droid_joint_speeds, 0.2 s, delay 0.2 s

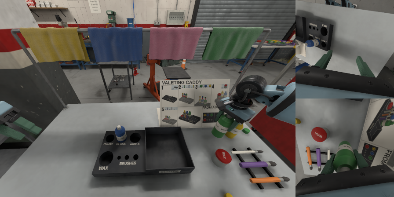R joints 109 67 -81 104 -92 94 -73, 478 -390 942, -1 -1 -100, 94 34 -1, 54. L joints 112 83 -74 107 112 -93 26, 417 410 1022, 1 -36 -93, 0 93 -36, 75. Torso joints 415. Base. Camera 196 -5 1334, 79 -4 -62, -5 -100 0

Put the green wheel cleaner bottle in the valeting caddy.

[0.09, -0.21, 0.09, 0.09, 0.09, 0.16, 0.30, 0.56, 0.00, 0.00, 0.00, 0.00, 0.00, 0.00, 0.00, 0.32, 0.000, 0.000, 0.000, 0.00]
